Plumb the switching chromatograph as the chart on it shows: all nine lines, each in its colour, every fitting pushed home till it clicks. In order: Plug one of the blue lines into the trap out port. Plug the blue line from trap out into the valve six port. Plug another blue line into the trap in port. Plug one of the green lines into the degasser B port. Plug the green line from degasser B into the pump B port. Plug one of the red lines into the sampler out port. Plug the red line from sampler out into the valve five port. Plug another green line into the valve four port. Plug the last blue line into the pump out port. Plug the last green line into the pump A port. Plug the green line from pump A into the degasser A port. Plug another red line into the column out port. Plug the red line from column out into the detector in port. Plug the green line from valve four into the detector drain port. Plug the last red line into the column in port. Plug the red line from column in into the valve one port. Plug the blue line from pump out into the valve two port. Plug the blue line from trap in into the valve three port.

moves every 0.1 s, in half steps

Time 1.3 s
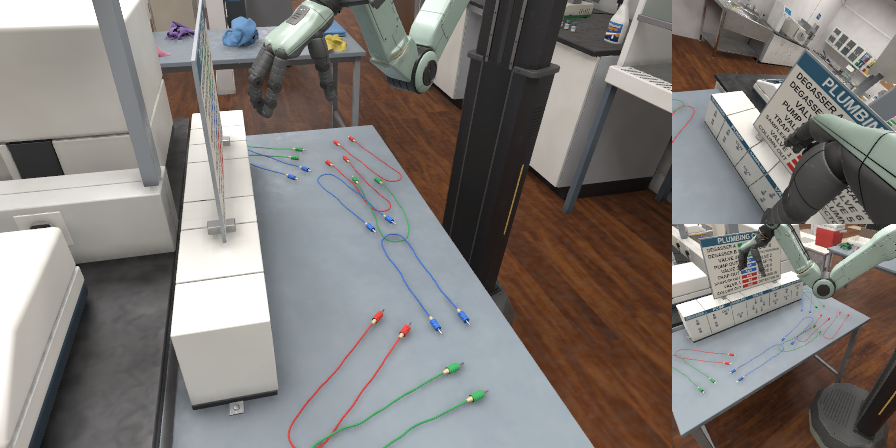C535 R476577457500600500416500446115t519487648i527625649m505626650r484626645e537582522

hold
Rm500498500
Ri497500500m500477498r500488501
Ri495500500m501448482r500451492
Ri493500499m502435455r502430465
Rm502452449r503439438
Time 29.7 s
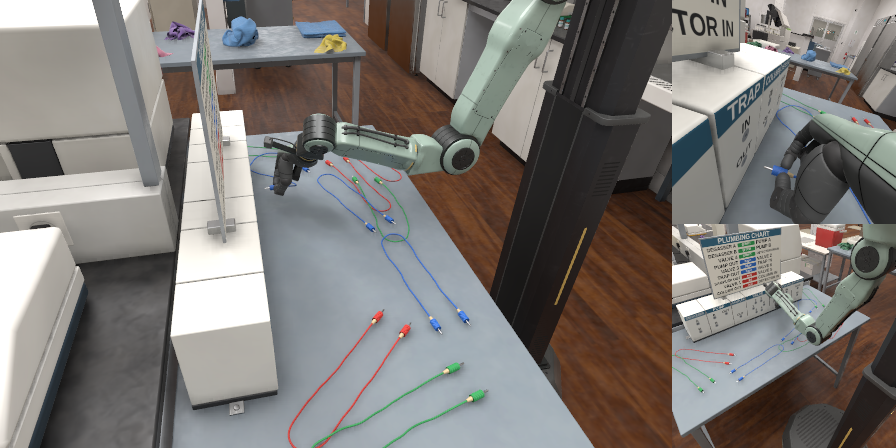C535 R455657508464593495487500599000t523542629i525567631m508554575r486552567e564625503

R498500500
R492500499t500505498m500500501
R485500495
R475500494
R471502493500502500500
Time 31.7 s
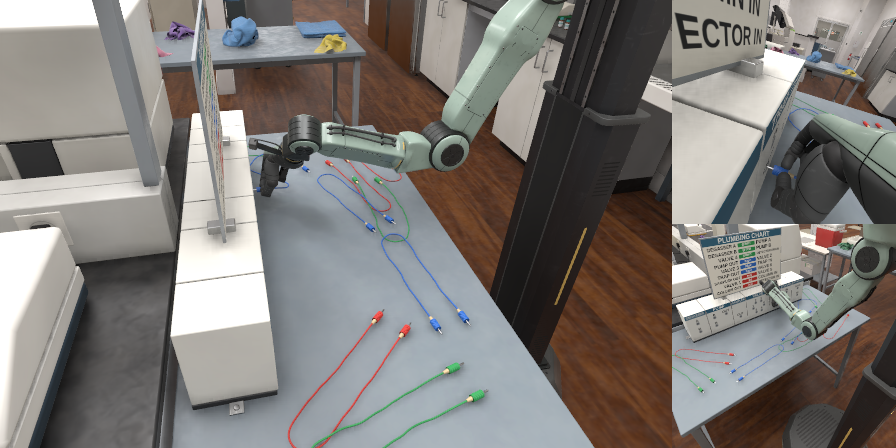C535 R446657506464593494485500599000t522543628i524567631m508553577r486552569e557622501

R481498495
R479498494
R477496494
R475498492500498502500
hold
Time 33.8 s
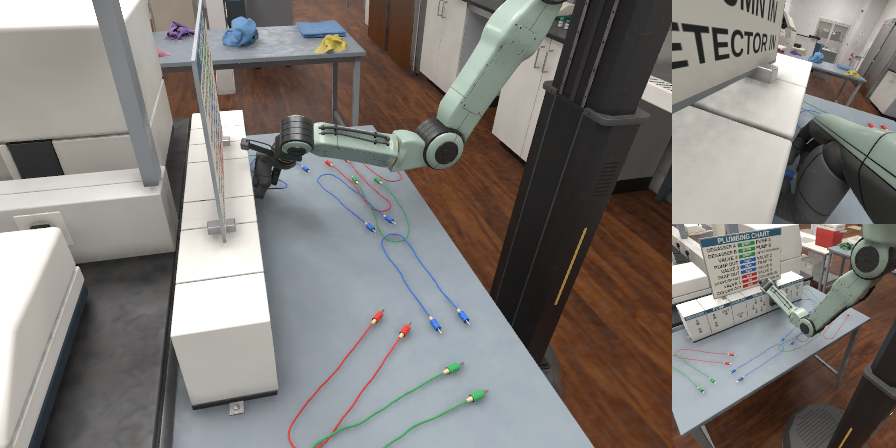C535 R442656505463593494484500599008t521538629i523577631m508554585r487548577e554620500

R508498501m500500502
R514490502i500498500m500500502r500500501
R521476506
R529464509500498498500t500498500i500502500
R536454516499494494500i500502500
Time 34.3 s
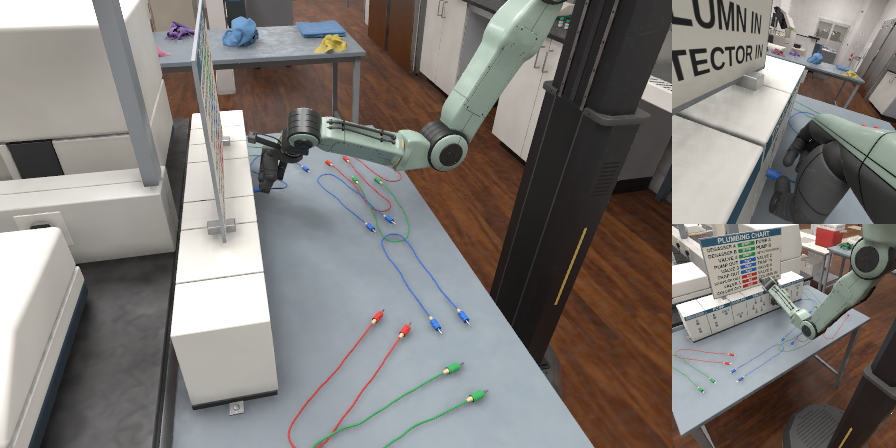C535 R447652506464593494484500599007t522538629i524575631m508553590r487548580e557622501

R536456529498486489500
R527472545496470479500
R514486557493454472500
R509494563493446472500
R507500562493444472500
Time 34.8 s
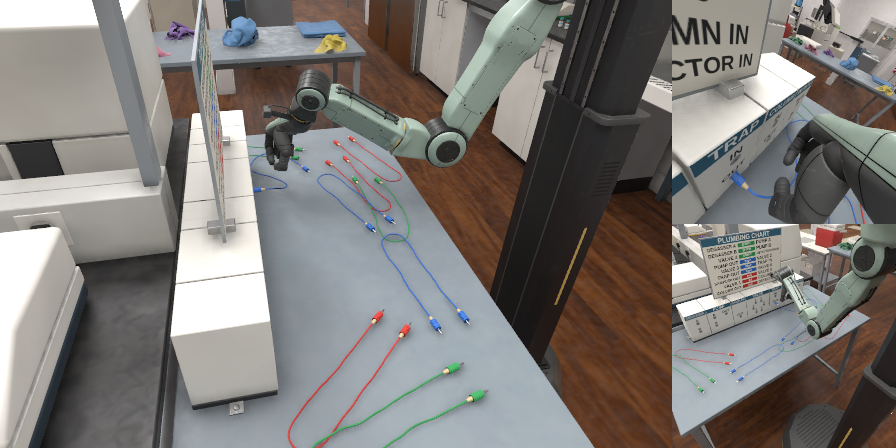C535 R454645516483597483458509591010t522536629i524577631m508553590r487548580e558623509

R508502560494442477500
R510502561495438481500
R510506561495436483500
R507506562492434486500
R505508562492434490500
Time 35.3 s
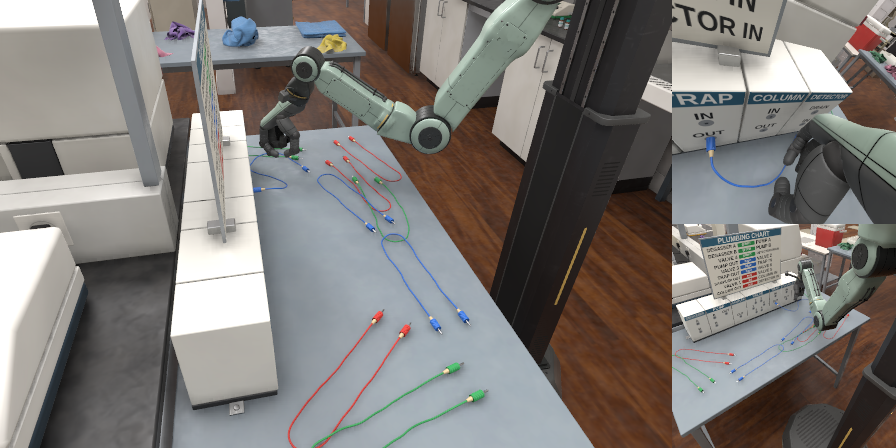C535 R458646534518596477416527547010t522536629i524577631m508553590r487548580e552619522

R503508562491432494500
R501510561488432500500
R501512561483434503500
R503512562483436507500
R504512560480438511500
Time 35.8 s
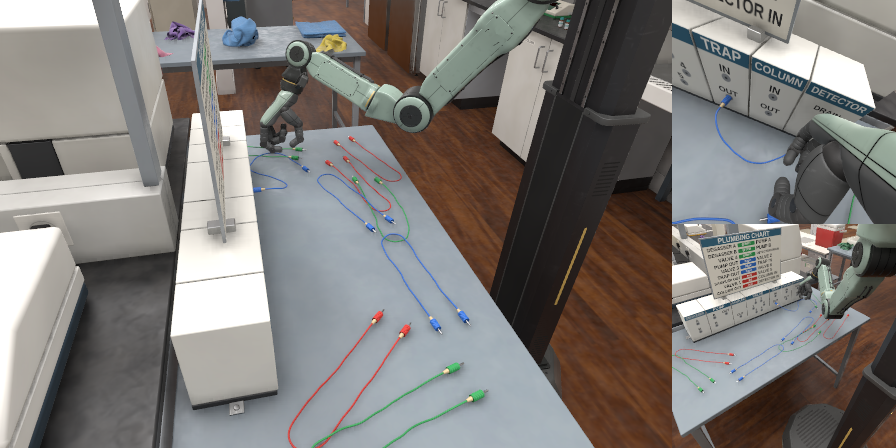C535 R459649551531593482406528484010t522536629i524577631m508553590r487548580e545612537

R506514556477444514500
R509516550477452518500
R514516545476458520500
R514524537479466517500
R510538526483476513500
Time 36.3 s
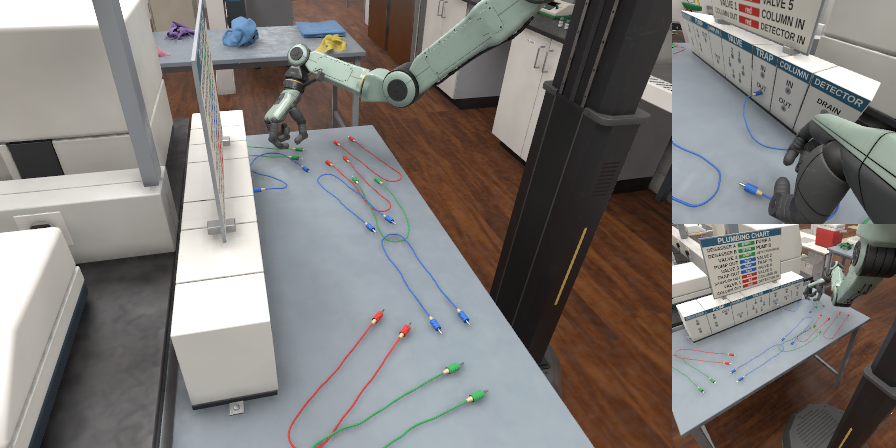C535 R462654564526593474420506440010t522536629i524577631m508553590r487548580e539601553

R505540515490488508500
R503528507497496504500
R502514500
R500506498
hold
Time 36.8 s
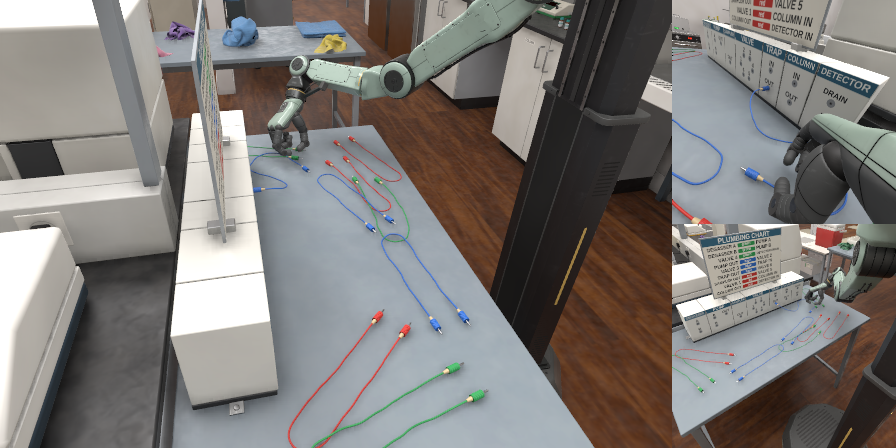C535 R462661566524593472424500435010t522536629i524577631m508553590r487548580e538598556

hold
hold
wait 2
R500498498
hold
hold
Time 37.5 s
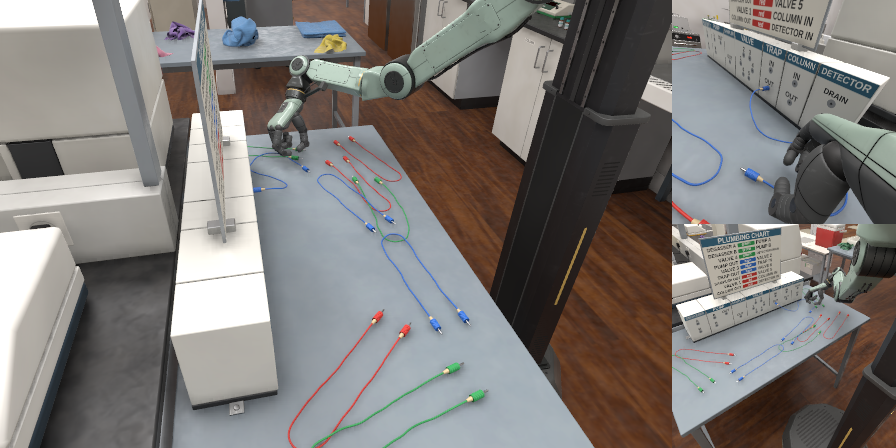C535 R462661566524593472424500435010t522536629i524577631m508553590r487548580e538598556

R500500498500502500500
R508504491500512500500
R519508483500524500500
R528514477498534500500
R531518471498538502500
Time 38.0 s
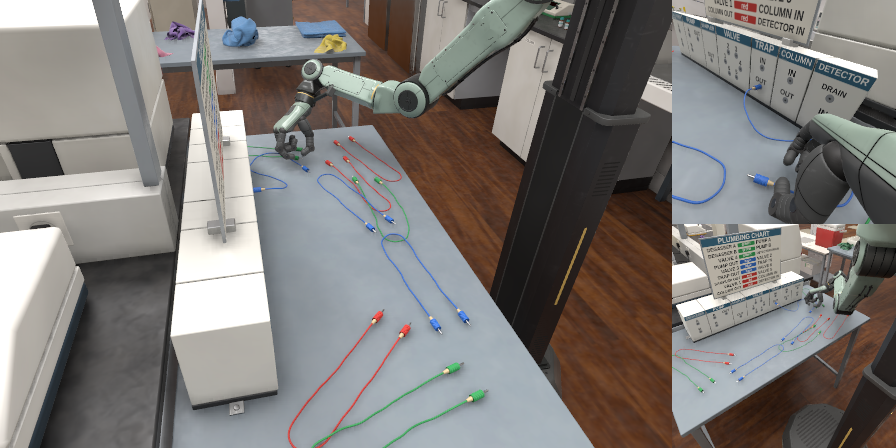C535 R465662562519593468414500449010t522536629i524577631m508553590r487548580e548609550

R529524473498532500500
R520536479500520500500
R508540489500508500500
R503530494
R502516498t500503500i500497500
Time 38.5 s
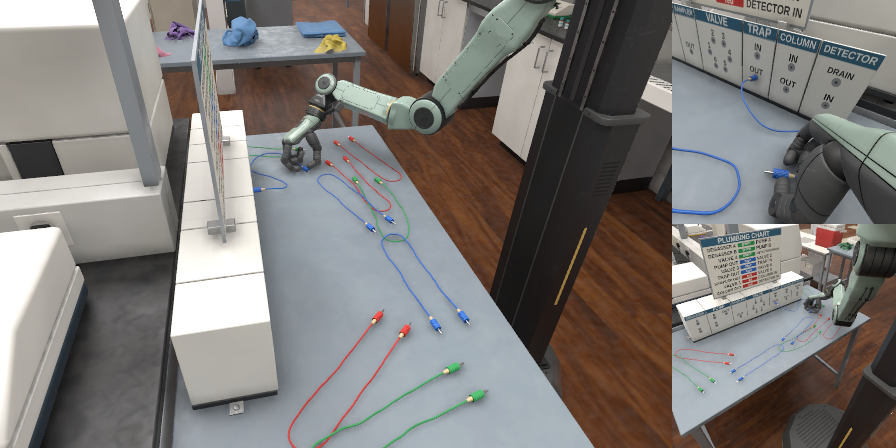C535 R469670557514593465407500463010t522536629i524577631m508553590r487548580e558618543

R502508500t500505500i500495500
hold
Ri501495500
Ri501495500
Ri501495500
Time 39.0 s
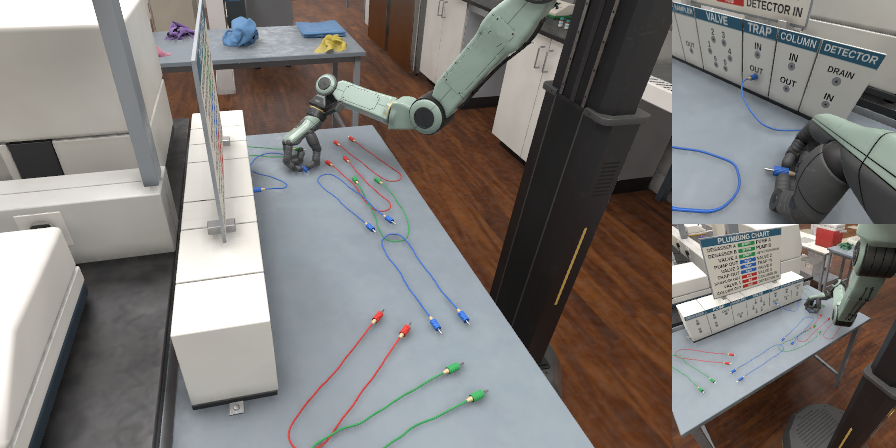C535 R470671558514593465407500463002t523541628i524570631m508553590r487548580e558618543

Rt499498500i500499499
Rt500500499i500498498m500499499r500500499
R500504500t500503498i500496497m500499496r500500496
Rt500505498i501495497
Ri501496498m500500496r500500496
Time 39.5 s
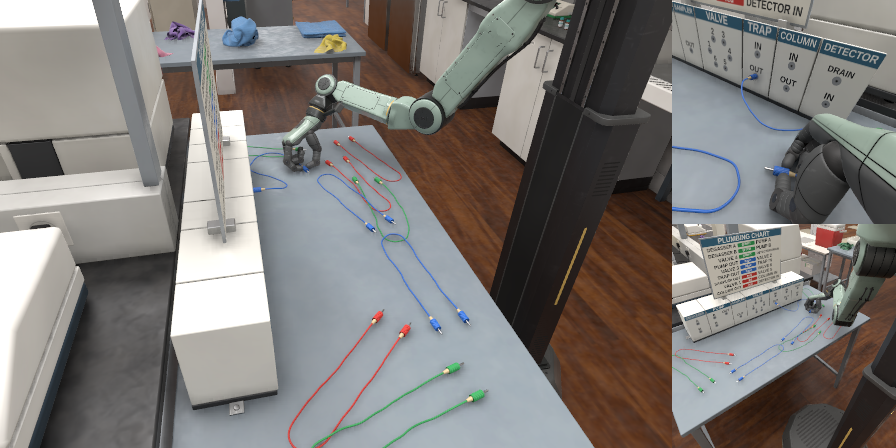C535 R470671558514593465407500463000t523541627i525568629m508552586r487548576e558617543

Rt500506499i501495499m500500496r500500497
R500500498t500508497i501493498m500500496r500500497
R500496498i501493497m500500496r500500497
R500488500t500508497i501493497m500500496r500501497
R500472500t500505498i501496498m500500496r500501497
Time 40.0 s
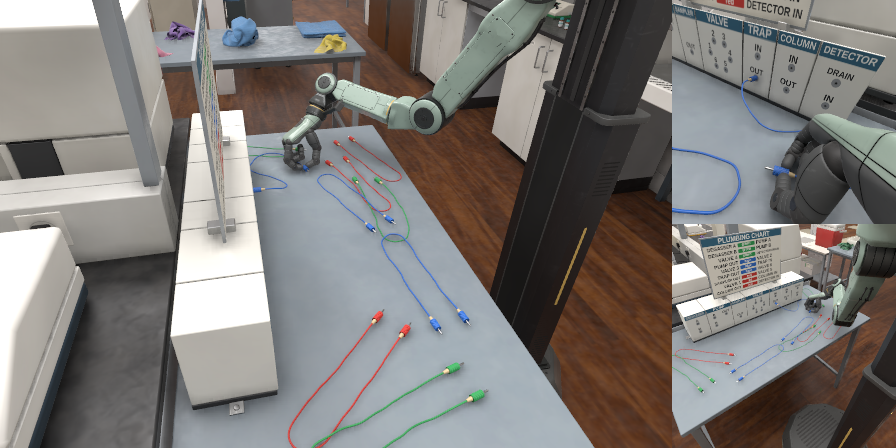C535 R470670557514593465407500463000t523541628i525567630m508552581r487549572e558618543

R499458494500504498500t500504499i500497499m500500496r500501497
R499450484503508492500m500501497r500501497
R498450463507518485500t501505498i501495498
R499462439508530475500t501507497m500502499r500502499
R500476421511540470500i501494497m500501499
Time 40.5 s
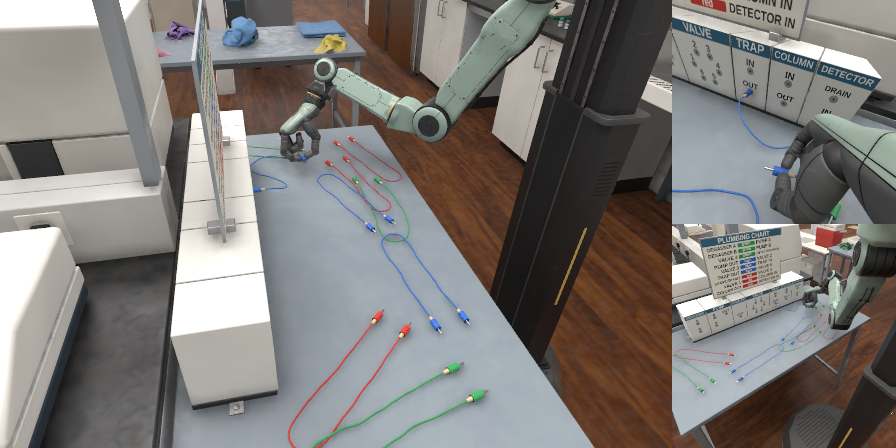C535 R470658550519592467403512477000t523541628i525567630m508553576r487551568e559620537

R501482413513548470500t501508496i501493496r500501499
R503486411515554474500t501509496i502491496
R505490412514556480500
R504490409511558486500t501510495
R504490409510558490500
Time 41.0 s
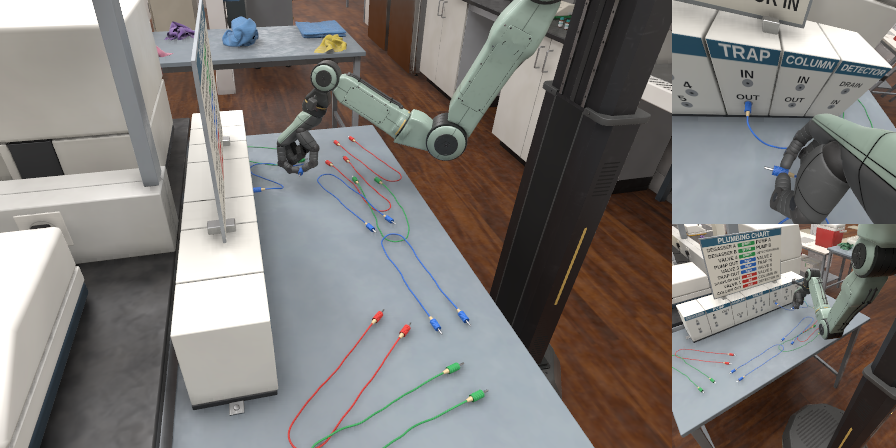C535 R471654523521592467412533534000t523541629i526567631m508554576r487552567e564625521

R503492411511558494500
R501494411512558500500
R502496409511556504500
R499498411511556508500
R499498411510556514500
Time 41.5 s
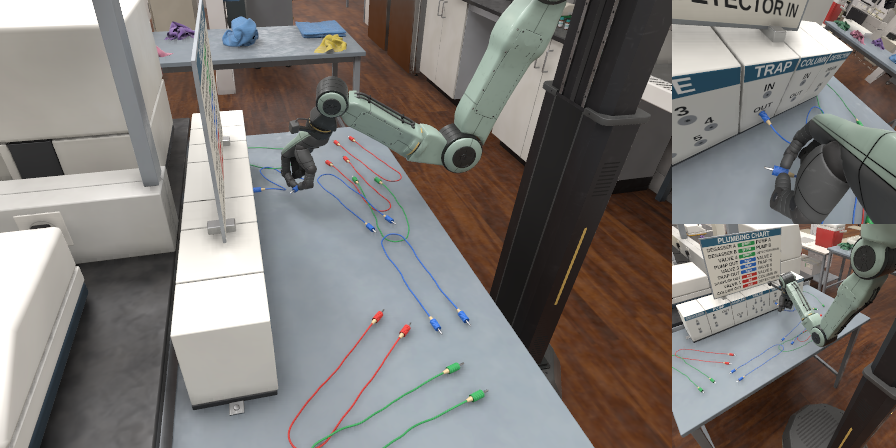C535 R470653499500596471443524579000t523541629i526567631m508554576r487552567e568627508

R500500409511554518500
R500502409515552521500
R500506409514548525500
R497510410515544529500
R488520429512534524500
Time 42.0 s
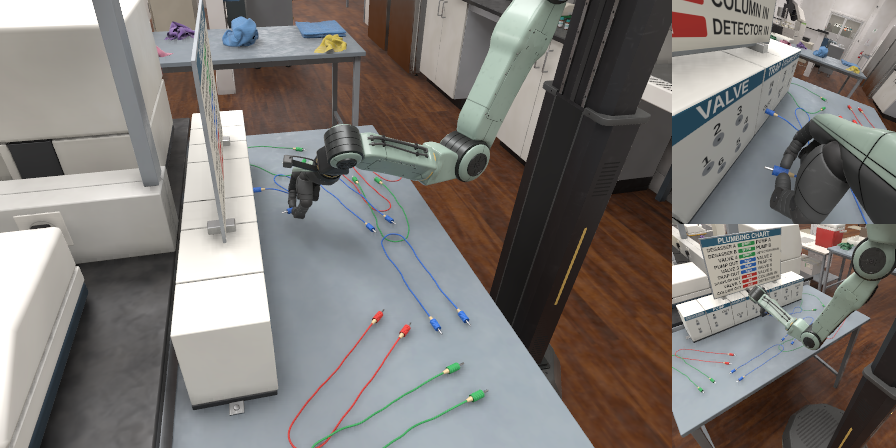C535 R469654477471595489478504598000t523541628i526567631m508554576r487552567e568625494

R473528455505518515500
R471528479501508506500
R477520494
R488510498
Ri500492496
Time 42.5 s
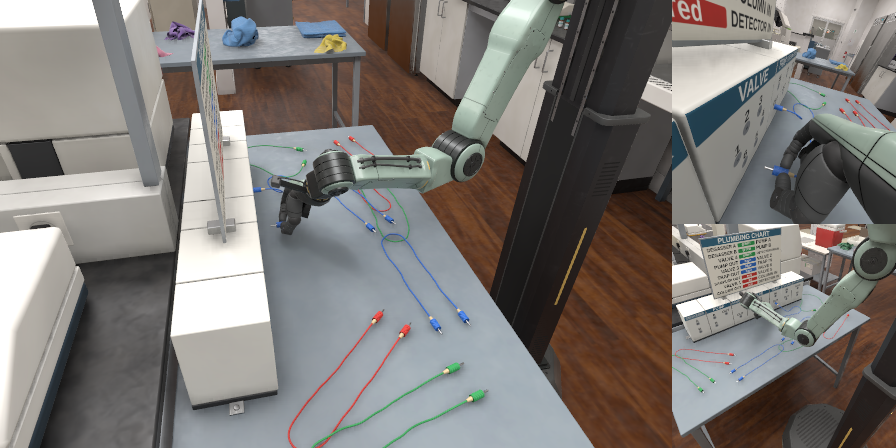C535 R463660471463593495487500599000t523541628i526567631m508554576r487552567e563622489

Rt501507497i500495498
Rt501505498i500497499
hold
hold
hold
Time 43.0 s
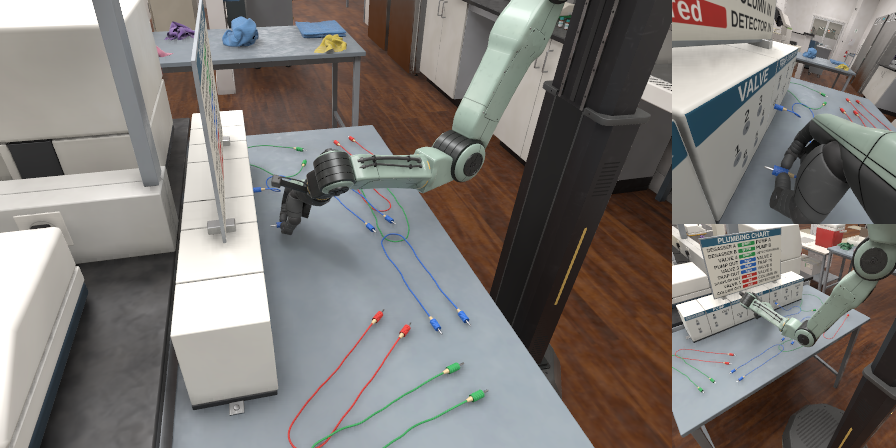C535 R463660471463593495487501599000t523542629i525568631m508554576r487552567e563622489

R494500499
R486502498
R476502496502502498500
R471502493502504498500
R473500493i501495498
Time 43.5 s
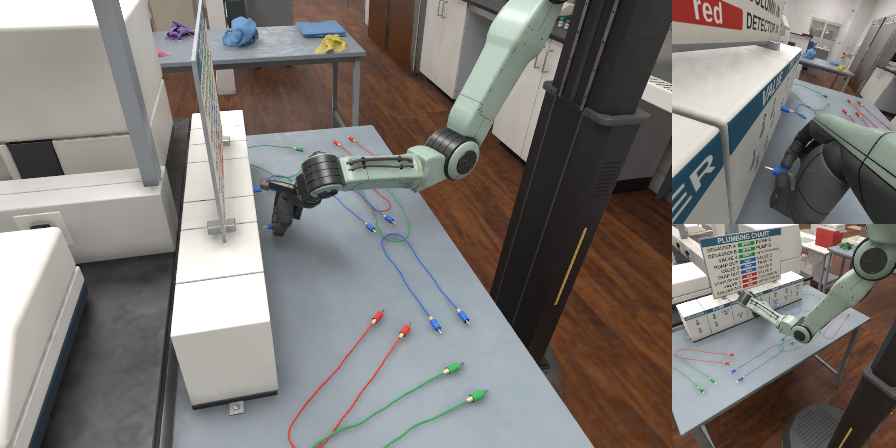C535 R457660470464593496489500599000t523542629i525568631m508554576r487552567e559620487

R481502495i500496498
R486500498
R490498498
R492500497
hold
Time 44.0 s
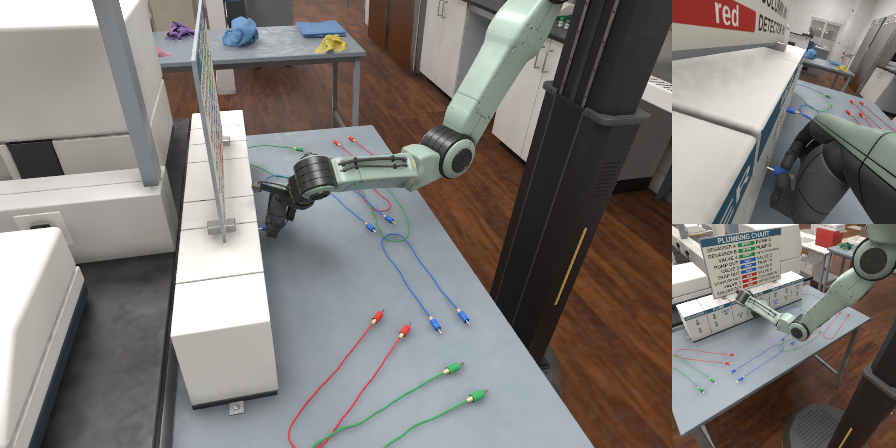C535 R454660469464593496489500599000t523542628i524568631m508554576r487552567e556618485

R496500499i501495498
Rt501506497i501494497
Rt501507497
Rt501508497i501492496
Rt502511495i502489494m500500501r500500501
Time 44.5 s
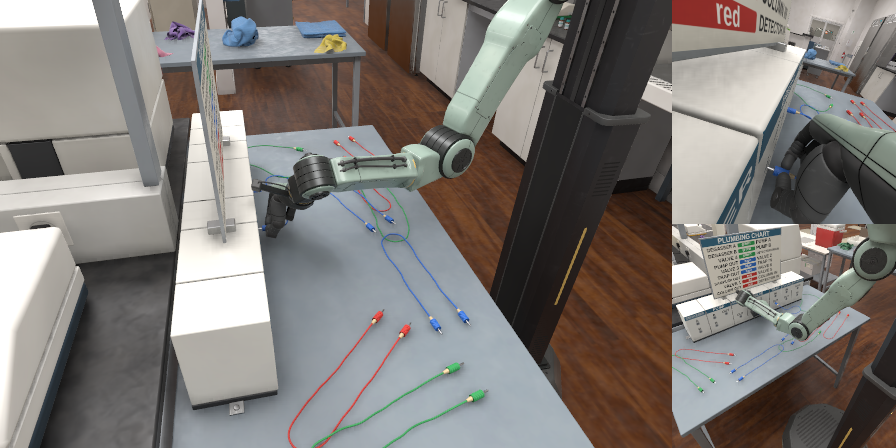C535 R454660469464593496489500599000t523542628i524568631m508554576r487552567e555618485

R498498500500498500500t503518490i504483489
R498498500500494500500t504522487i505479486
R494500499
R488500498t503523486i505478485m500500499
R482498497
